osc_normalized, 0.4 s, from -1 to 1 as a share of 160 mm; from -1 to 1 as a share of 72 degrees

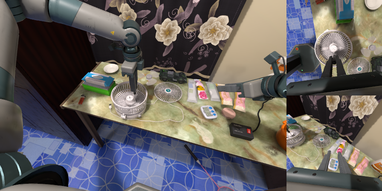R 616 -187 214, 58 41 -71, 57 -82 0, 30. L 552 202 159, 0 0 -100, 100 4 0, 14. Base. Head 17 48. Camera 130 23 615, 63 20 -75, 30 -95 0

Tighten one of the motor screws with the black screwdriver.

[0.000, 0.000, 0.000, 0.000, 0.000, 0.000, 0.53, 0.007, 0.000, -0.001, -0.001, 0.000, -0.666, 1.00, 0.000, 0.000, 0.000, 0.000, 0.000]
